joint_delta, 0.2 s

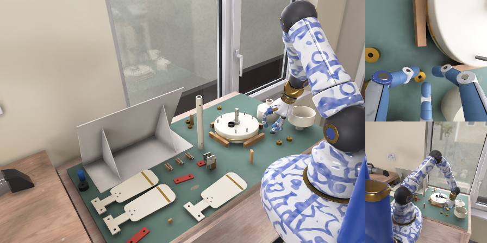R joints 20 47 -27 111 70 40 -69, 457 -246 55, 30 16 -94, 84 -51 18, 26, tips 0 -22 146, 17 10 146, -19 11 146. Torso joints 566. Base. Camera -172 625 733, 72 -47 -52, -58 -81 -8

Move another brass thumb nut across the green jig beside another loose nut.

R471473478491459518565497t500502500i498498499m503498499 B500500500
